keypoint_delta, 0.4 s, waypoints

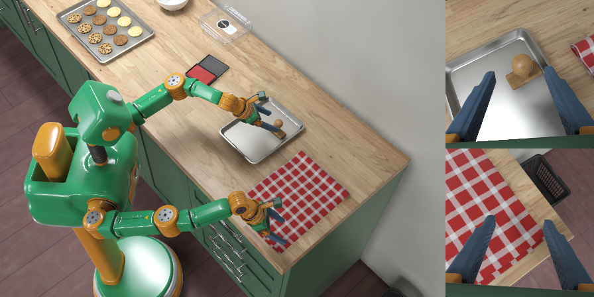R 148 1461 675, 58 81 1, 1 0 -100, 62. L 137 1443 1081, 65 73 21, 29 1 -96, 64. Camera 2439, -2 83 56, 100 2 0

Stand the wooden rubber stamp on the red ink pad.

R500500500 L533533507505496500507496501
